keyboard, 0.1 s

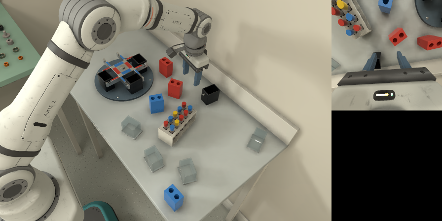R 96 703 712, 0 100 1, -52 -1 85, 58. Base. Camera 818, 0 79 62, 100 -1 0

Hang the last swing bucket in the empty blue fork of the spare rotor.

> d19 f2 s3 e1
